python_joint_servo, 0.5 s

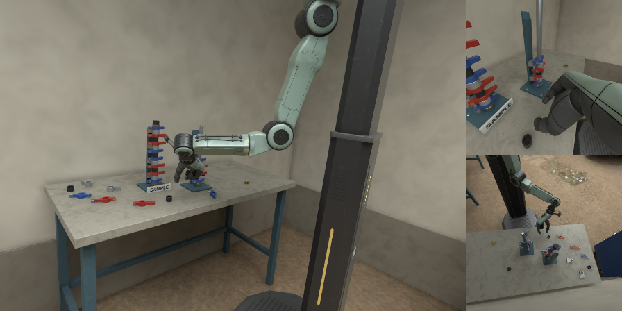R joints -42 6 80 -47 -95 145, 522 145 843, 52 -4 -85, -6 -100 1, 24, tips 19 27 149, 20 86 150, 8 53 90, -13 48 80. Torso joints 773. Base. Camera -264 945 1205, 54 -81 -21, -82 -57 9
arm.servo_j([-0.726, 0.109, 1.396, -0.816, -1.662, 2.537])
arm.gripper.move(0.024)
arm.move_thumb(0.019, 0.027, 0.149)
arm.move_index(0.020, 0.086, 0.150)
arm.move_middle(0.008, 0.053, 0.090)
arm.move_ring(-0.013, 0.048, 0.080)
torso.move(0.773)
base.move(0.000, 0.000, 0.000)

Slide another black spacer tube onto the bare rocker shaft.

arm.servo_j([-0.793, 0.205, 1.159, -0.785, -1.575, 2.630])
arm.gripper.move(0.020)
arm.move_thumb(0.019, 0.029, 0.149)
arm.move_index(0.020, 0.083, 0.150)
arm.move_middle(0.007, 0.053, 0.090)
arm.move_ring(-0.013, 0.049, 0.080)
